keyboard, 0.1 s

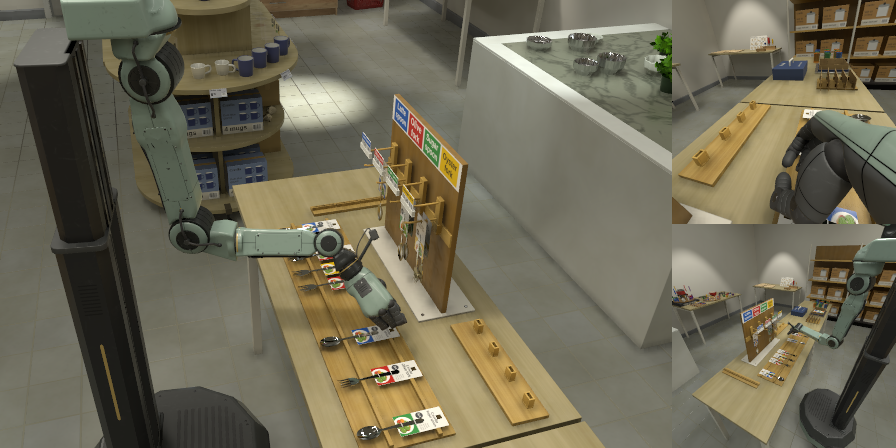R 187 1113 1259, 59 79 17, 26 2 -97, 2, tips 22 41 128, 24 71 130, 8 52 89, -13 49 80. Base. Camera 1201, 1 55 83, 100 -2 0

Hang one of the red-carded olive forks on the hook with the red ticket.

> a4 f3 s15 k1 j4 x1
